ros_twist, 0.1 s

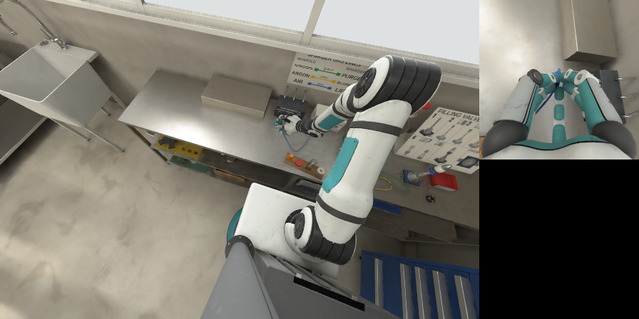R 605 179 144, 38 65 -66, 72 -65 -24, 13, tips 0 -14 147, 14 -5 146, 8 12 147, -9 12 147, -14 -5 147. Base. Camera -1 207 908, 38 13 -92, 33 -94 0

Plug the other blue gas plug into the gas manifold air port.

twist: {linear: {x: 0.151, y: -0.168, z: 0.047}, angular: {x: 0.06, y: -0.03, z: -0.53}}
gripper: {position: 0.012}
thumb: {thumb_x: 0.000, thumb_y: 0.000, thumb_z: 0.000}
index: {index_x: 0.000, index_y: 0.000, index_z: 0.000}
middle: {middle_x: 0.000, middle_y: 0.000, middle_z: 0.000}
ring: {ring_x: 0.000, ring_y: 0.000, ring_z: 0.000}
little: {little_x: 0.000, little_y: 0.000, little_z: 0.000}
cmd_vel: {linear: {x: 0.000, y: 0.000}, angular: {z: 0.00}}
